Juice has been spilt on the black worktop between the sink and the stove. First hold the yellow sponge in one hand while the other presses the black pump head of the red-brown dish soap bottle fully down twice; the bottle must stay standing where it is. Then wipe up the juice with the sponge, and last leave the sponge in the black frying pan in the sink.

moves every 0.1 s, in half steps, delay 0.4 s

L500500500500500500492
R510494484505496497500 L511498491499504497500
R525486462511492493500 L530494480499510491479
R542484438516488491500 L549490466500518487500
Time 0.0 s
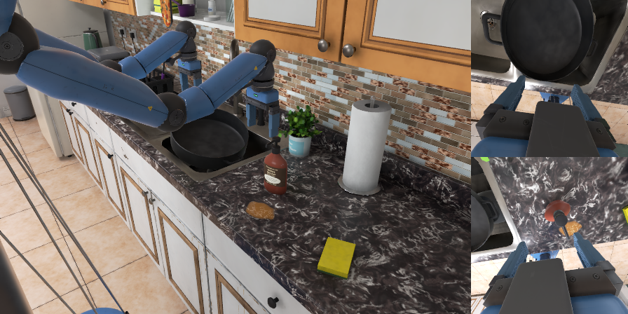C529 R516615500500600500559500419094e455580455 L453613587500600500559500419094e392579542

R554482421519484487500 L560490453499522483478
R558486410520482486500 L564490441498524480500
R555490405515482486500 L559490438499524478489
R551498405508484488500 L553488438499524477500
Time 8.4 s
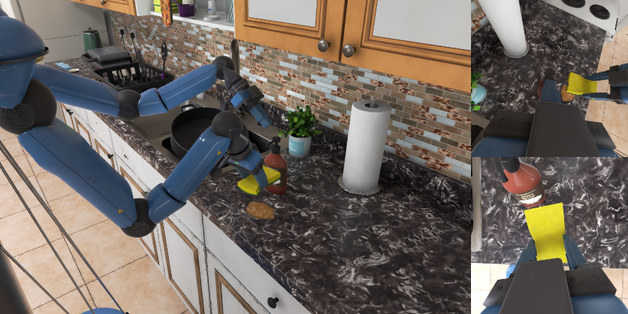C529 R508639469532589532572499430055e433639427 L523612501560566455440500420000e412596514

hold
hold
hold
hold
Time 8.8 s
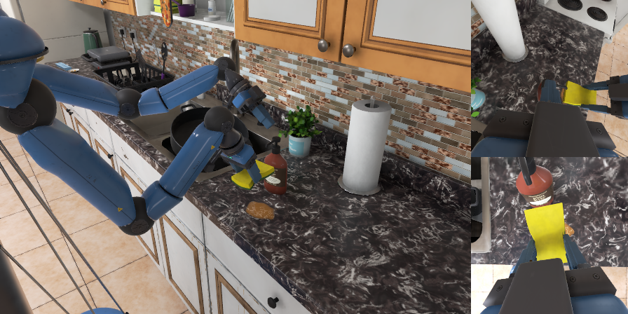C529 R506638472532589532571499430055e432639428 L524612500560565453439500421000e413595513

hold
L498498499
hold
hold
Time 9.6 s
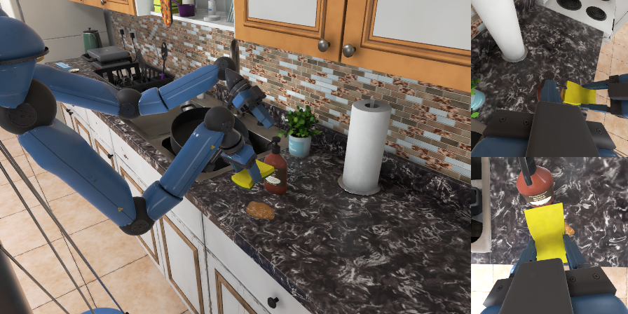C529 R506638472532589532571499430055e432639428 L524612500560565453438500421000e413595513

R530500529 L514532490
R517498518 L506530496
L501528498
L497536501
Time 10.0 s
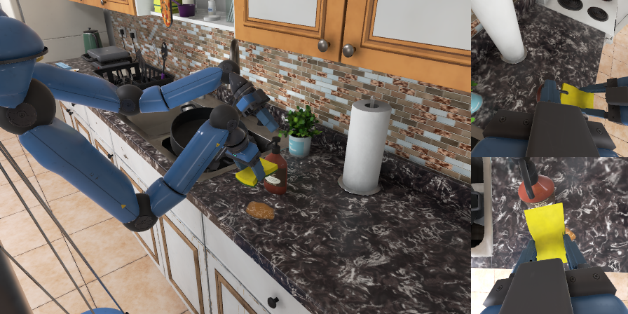C529 R510638477532589533571500430055e436636431 L528616497560565454439500421000e415591512

R500500500 L500544500
L502550501
L502554501
L500552500
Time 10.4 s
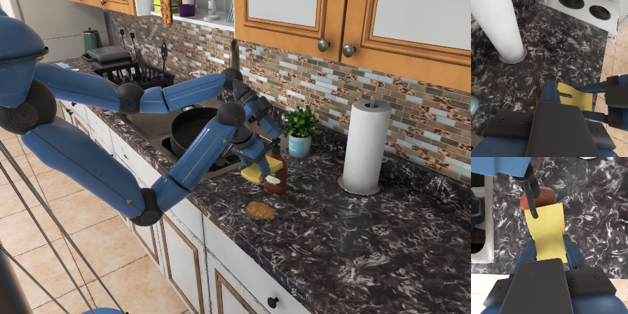C529 R512638479532589533571500430055e437635432 L529620497561564454439501421000e415590512

R506504502
hold
hold
hold
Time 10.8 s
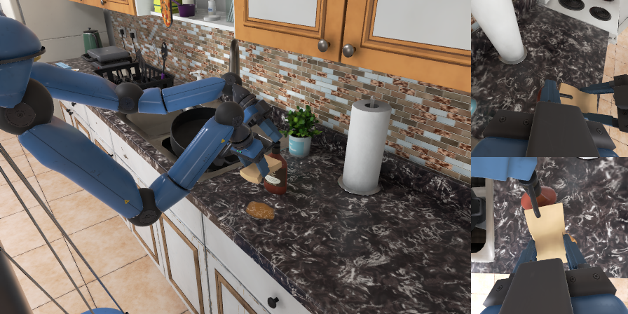C529 R512638479532589533571500430055e437635432 L530622497563562453439502421000e415590512

hold
R509506503
R513506504
R516508503
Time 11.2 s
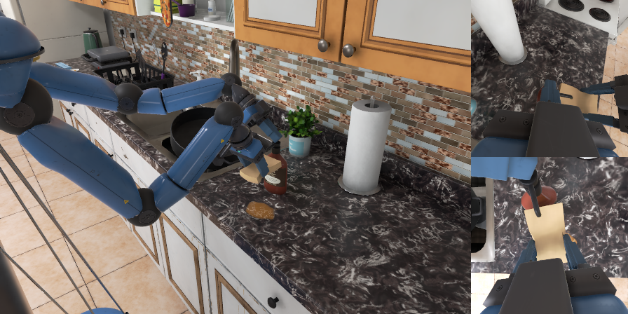C529 R512638479532589533571500430055e437635432 L530622497563562453439502421000e415590512

hold
hold
R508504503
hold
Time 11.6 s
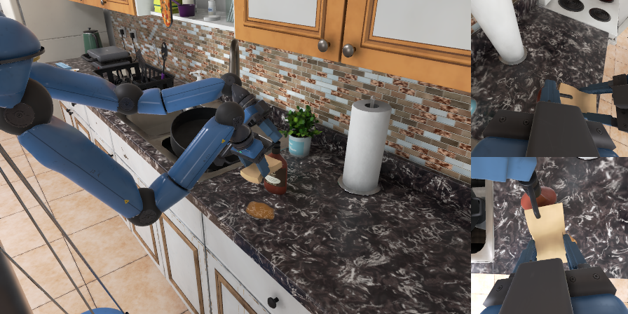C529 R513638479532589533571500430055e438635432 L529622497563562453439502421000e415591512

L497548501
L497538501
L498524499
L496506499
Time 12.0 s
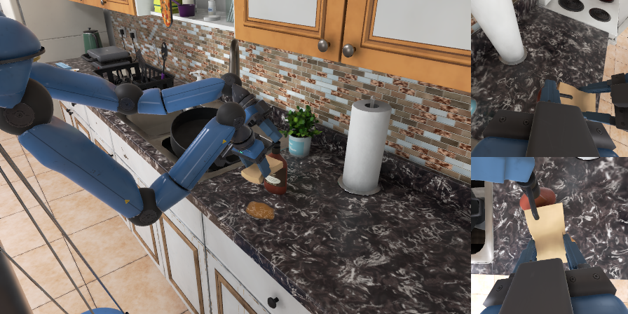C529 R513638479532589533571500430055e438635432 L529622497563562453439502421000e415591512

L494492498
L496488499
L498482499
L498488499
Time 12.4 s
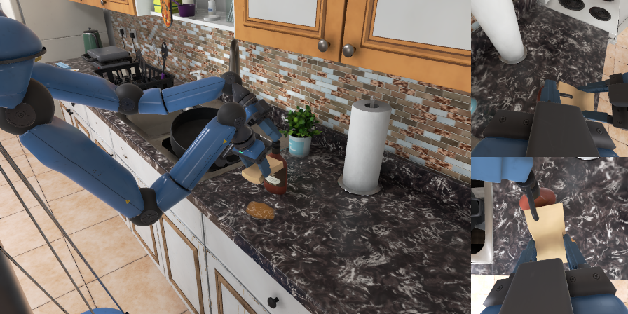C529 R513639479532589533571500430055e438635432 L529620497562563453439501421000e415591512

hold
L498512499
L500526500
L500534500
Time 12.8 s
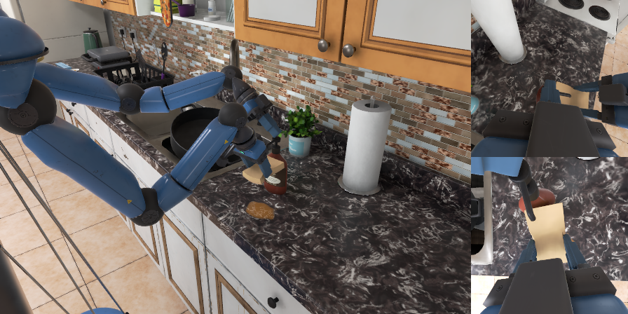C529 R514639479532589533571500430055e438635432 L529617497560565454439500421000e415590512

L500542500
L502548501
L501550503
L499548502
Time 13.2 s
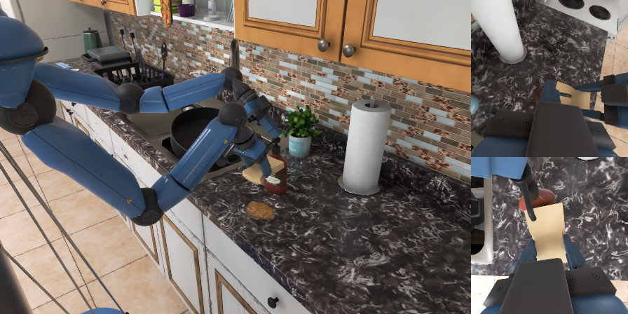C529 R514638479532589533571500430055e438635432 L529620497561564454439501421000e415590511

L498550499
hold
hold
L500550500
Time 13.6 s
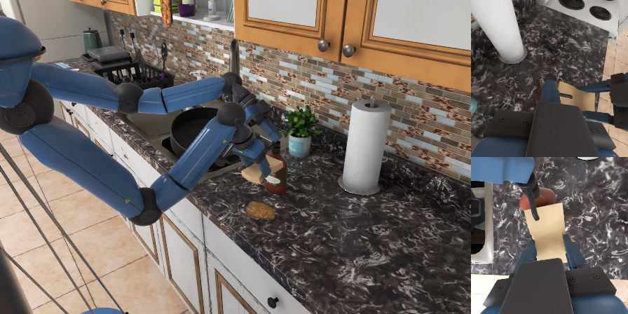C529 R513638479532589533571500430055e438635432 L529622497562563454439502421000e415590512

hold
hold
L496536501
L496520501
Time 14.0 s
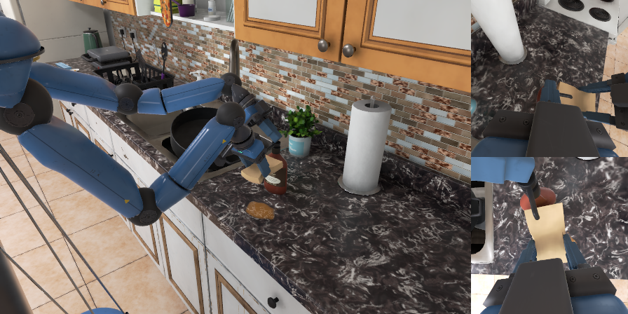C529 R513638479532589533571500430055e438635432 L529622497563562453439502421000e415590512

L498500499
R503502499 L496484499
R483502482 L490468505
R462506464499500502500 L479454512500500500511
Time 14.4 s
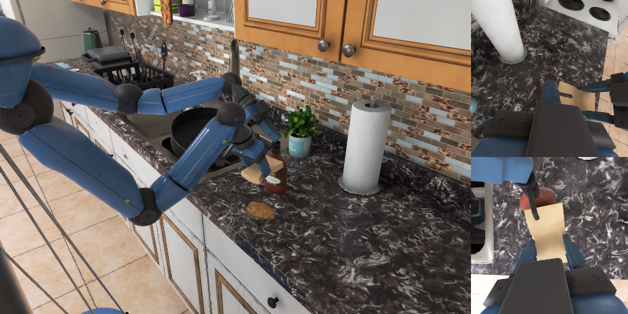C529 R513638479532589533571500430055e438635432 L529621497562563453439501421000e415591512

R448528466497504501500 L457450528497500495500
R443552481496508501500 L433466543495500490521
R460570512492514506500 L416478554494500487500
R484576541489518513500 L411484557493502489529
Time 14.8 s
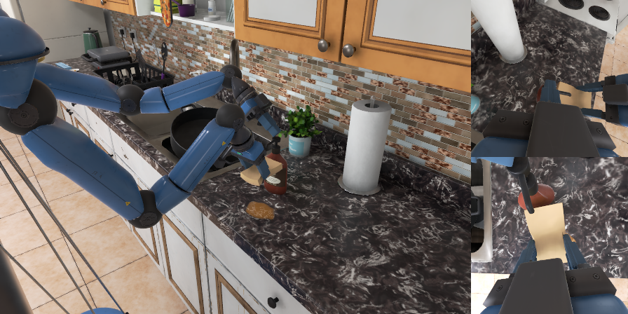C529 R510640475531589533571501430055e435637430 L527614498561564454439500421000e414593512

R499576548491516514500 L411486557491500489500
R502570537494510511500 L413486553491500489513
R503558516 L408482547492500491500
R503546499 L405478544492500491508
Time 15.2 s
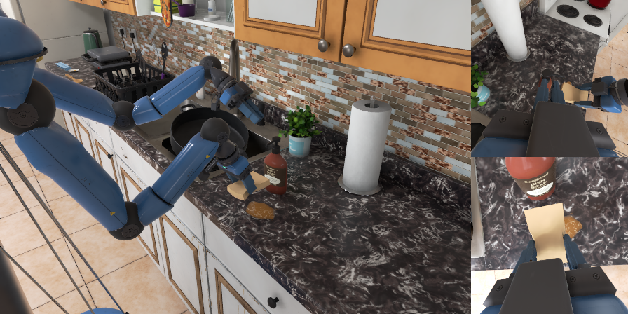C529 R502651475531591526565499424055e426642427 L512608507565558452440502420017e406606516

R511530479500500500500 L403476543492500491500
R525512462 L402476545494500492509
R536508451 L406478547494498492500
R541508448 L409478543494498492508
